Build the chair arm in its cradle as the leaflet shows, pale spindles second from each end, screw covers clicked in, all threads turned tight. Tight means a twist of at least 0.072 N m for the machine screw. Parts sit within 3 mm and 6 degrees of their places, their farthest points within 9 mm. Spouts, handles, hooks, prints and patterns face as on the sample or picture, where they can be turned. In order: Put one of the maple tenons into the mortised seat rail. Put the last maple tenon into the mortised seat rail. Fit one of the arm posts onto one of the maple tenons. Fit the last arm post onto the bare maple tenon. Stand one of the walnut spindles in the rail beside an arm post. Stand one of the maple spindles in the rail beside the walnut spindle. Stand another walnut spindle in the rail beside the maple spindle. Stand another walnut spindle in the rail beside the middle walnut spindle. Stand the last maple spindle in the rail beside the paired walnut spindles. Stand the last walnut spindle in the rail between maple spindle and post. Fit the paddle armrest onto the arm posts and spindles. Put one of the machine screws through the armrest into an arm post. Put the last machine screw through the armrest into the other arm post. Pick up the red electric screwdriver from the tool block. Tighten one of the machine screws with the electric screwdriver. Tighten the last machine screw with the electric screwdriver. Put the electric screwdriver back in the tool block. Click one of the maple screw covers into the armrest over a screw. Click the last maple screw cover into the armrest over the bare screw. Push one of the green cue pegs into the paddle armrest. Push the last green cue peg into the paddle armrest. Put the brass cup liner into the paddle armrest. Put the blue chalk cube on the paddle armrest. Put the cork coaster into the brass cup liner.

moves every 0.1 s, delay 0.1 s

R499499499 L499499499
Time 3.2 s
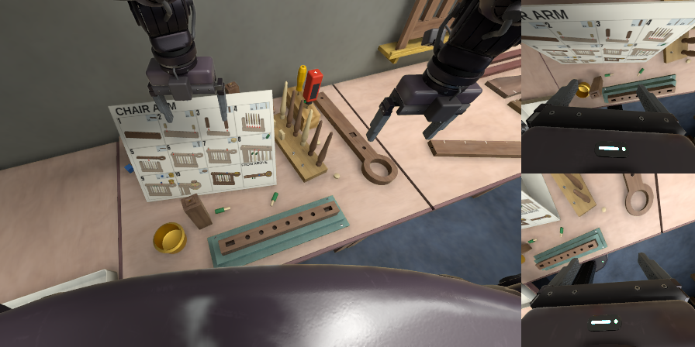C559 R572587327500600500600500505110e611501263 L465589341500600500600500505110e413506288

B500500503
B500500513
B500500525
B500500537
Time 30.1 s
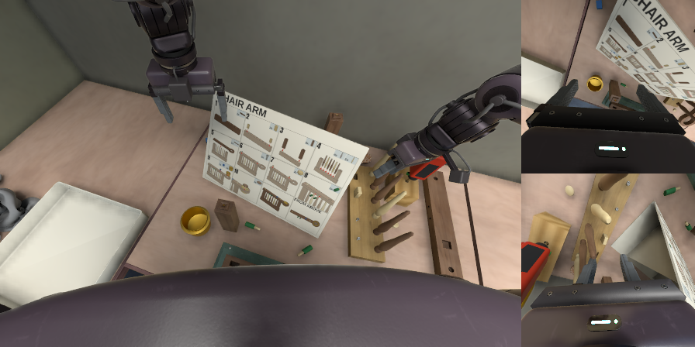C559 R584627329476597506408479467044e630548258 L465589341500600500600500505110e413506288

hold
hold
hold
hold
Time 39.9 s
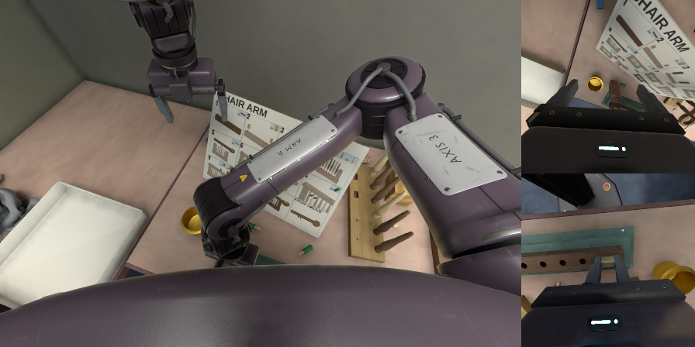C559 R484651274496599490405500531023e545553314 L465589341500600500600500505110e413506289

hold
R501505499
R501499499
R501498499
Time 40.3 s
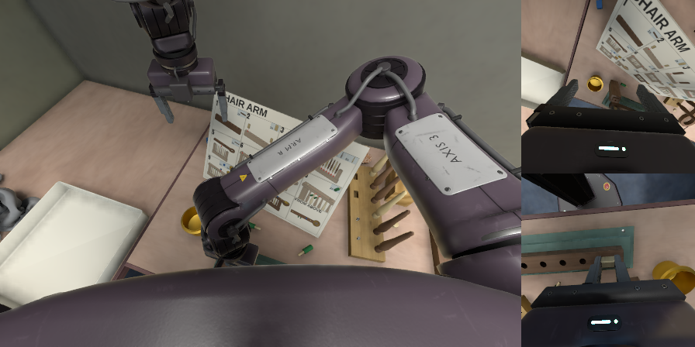C559 R485651273496599490405500531023e545553314 L465590341500600500600500505110e414506289

hold
hold
hold
R501498499500500500540
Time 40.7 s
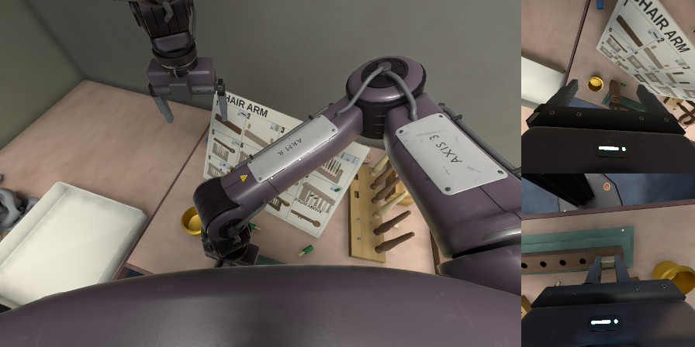C559 R485650273496599490405500531023e545553314 L466589341500600500600500505110e414506288

R501499499500501500540
R501499499500501500540
R501499499500500500540
R501499499500500500527
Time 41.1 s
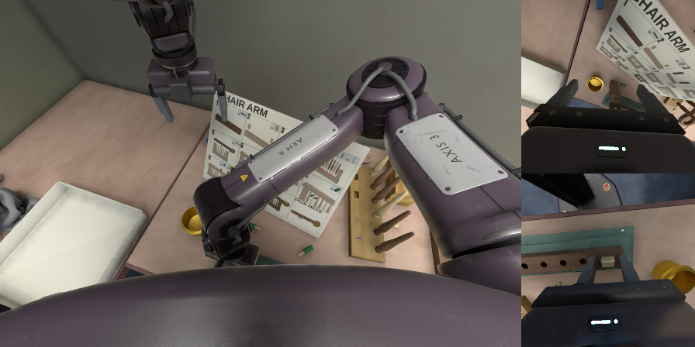C559 R485650273496599490405500531050e545553314 L465589341500600500600500505110e414506288

hold
R501500499
hold
hold
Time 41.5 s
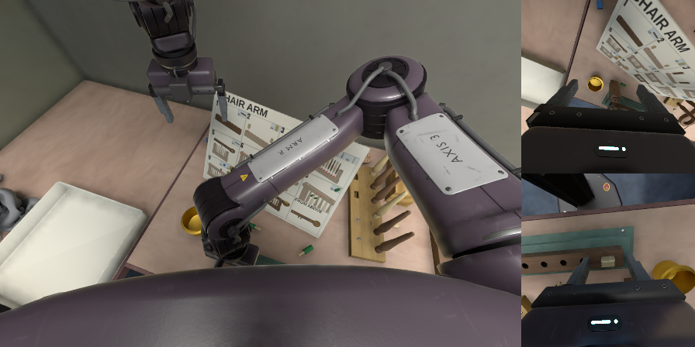C559 R485650273496599490405500532070e546553314 L465589341500600500600500505110e414506288

hold
R501498499 L499499499
R501489499 L492499498
R501477501 L482499498
R498468507498499501500e510478502 L472500497e493502497
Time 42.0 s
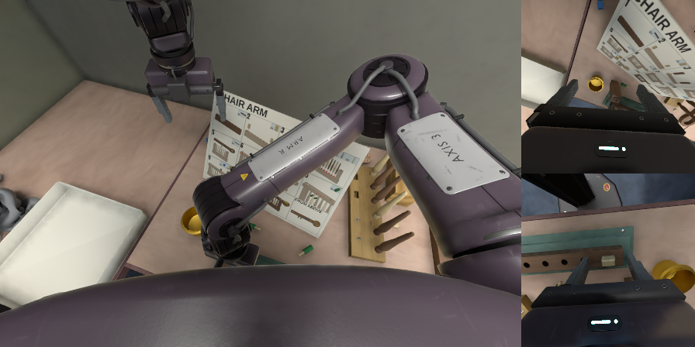C559 R485648273496599490405500532070e546552314 L464589341500600500600500505110e412506288

R496463514496498501500 L466500496e482501488
R493466523493497502500 L471499497
R491473531490496503500 L480499498
R492480537488495503500 L491500499
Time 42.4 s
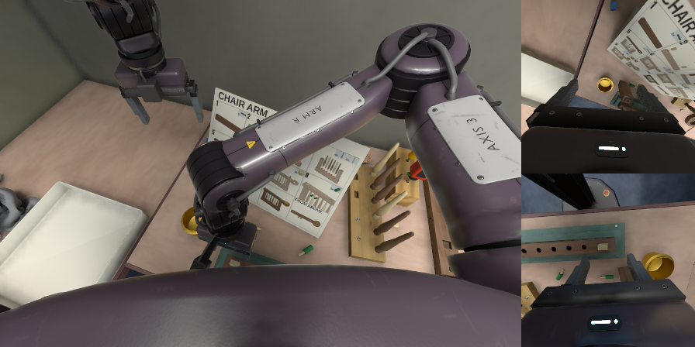C559 R483634280495599484404500529070e552543315 L451589340500600500600500505110e405507283

R493486539488495503500
R494492540489496503500
R497498538490497502500 L501499498
R500503530493497502500
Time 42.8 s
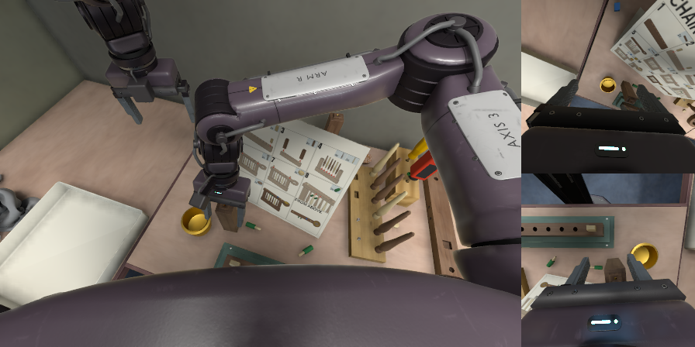C559 R479627297492594466402500522070e555541315 L448590340500600500600500505110e403507281

R501505521496498502500
R502504510
hold
hold
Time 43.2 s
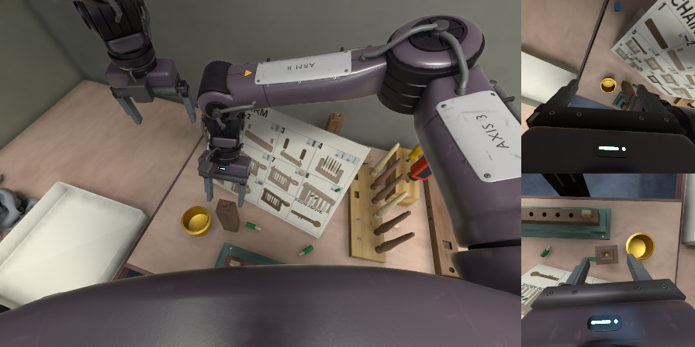C559 R479629307492590458402500519070e553541314 L448590339500600500600500505110e403507281

hold
hold
hold
hold
L502499498
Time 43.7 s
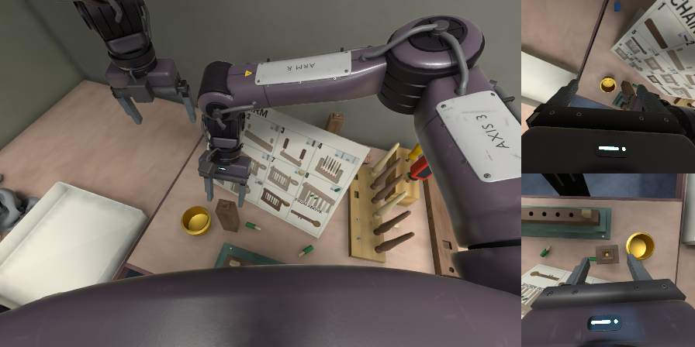C559 R479629307492591459402500519070e553541315 L448590340500600500600500505110e403507281

hold
hold
hold
R501510494500501500500
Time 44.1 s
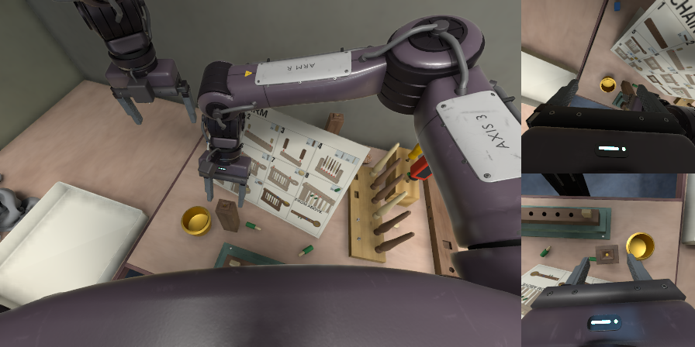C559 R479629307492591459402500519070e553541315 L448589339500600500600500505110e403507281

R500520489500502500500
R500522488
R500518490
R500510493500500500500
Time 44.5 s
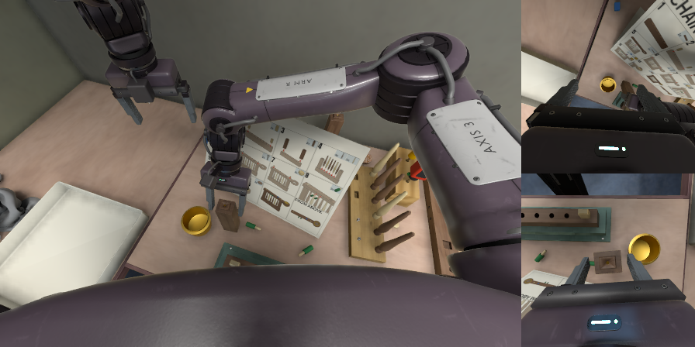C559 R478637303491591458402500521070e553546315 L448589339500600500600500505110e403507281

hold
hold
R501499499500500500460
R501499499500500500460
R501499499500500500460
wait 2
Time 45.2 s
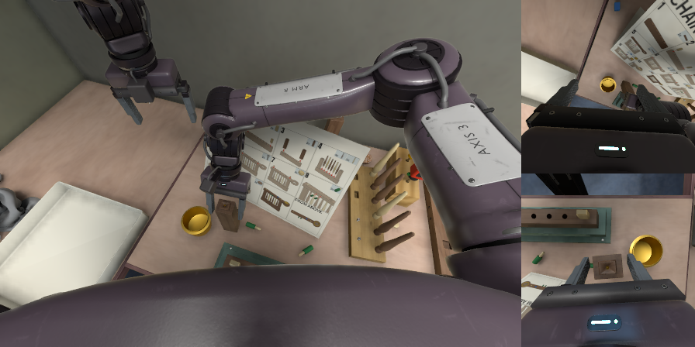C559 R478638302491590458402500521070e552548315 L448589339500600500600500505110e403507281

R501499499500500500460
R501500499500500500460
R501500499500500500490
R501498499500500500490
R501489499501500500490
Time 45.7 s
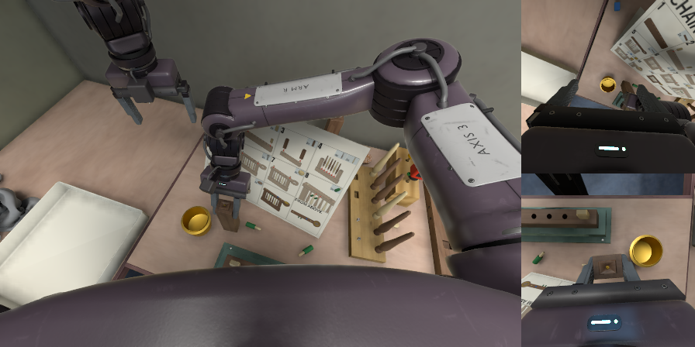C559 R478638303491590458402500521044e552548315 L448589339500600500600500505110e403507281

R501477497
R501468488500502500500
R501463479500503500500e512483500
R499463472500504501500
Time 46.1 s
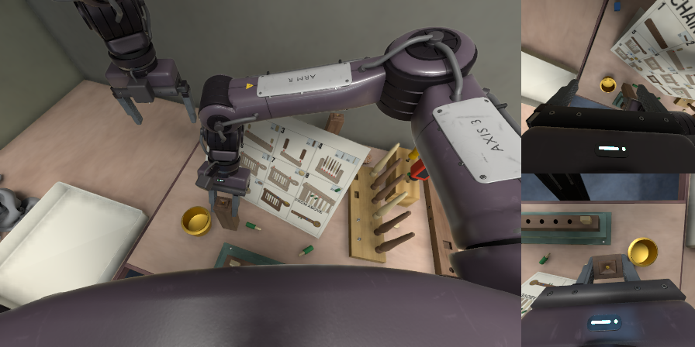C559 R478630300491591459403501522044e555544315 L448590339500600500600500505110e403507281

R496465468499504500500
R494468466499504500500e502483498
R492472467500503500500e499481498
R493478473500503500500e496489498
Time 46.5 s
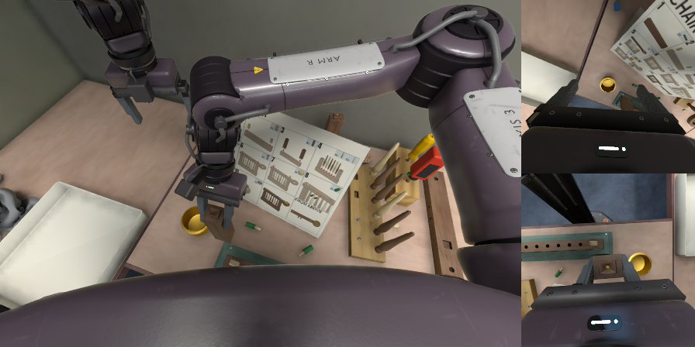C559 R476615288488591460404500528044e558537314 L448589339500600500600500505110e403507281

R495485480
R498492489
hold
hold
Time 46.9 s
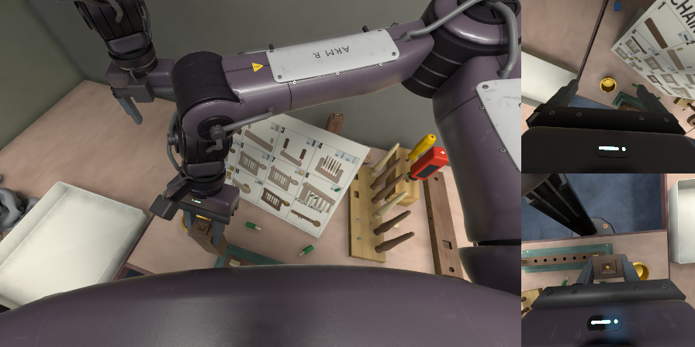C559 R474608279487591460405500531044e557534314 L448589340500600500600500505110e403507282

hold
hold
R511501491
R521503484
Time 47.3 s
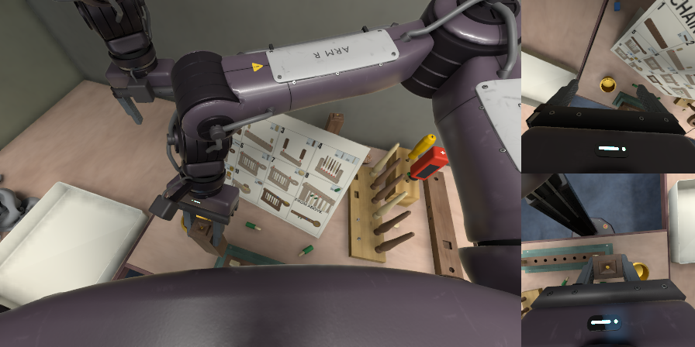C559 R474608279487591460405500531044e556534314 L448589339500600500600500505110e403507281

R526507481499501501500
R525511481
R516513488
R505512496500500499500
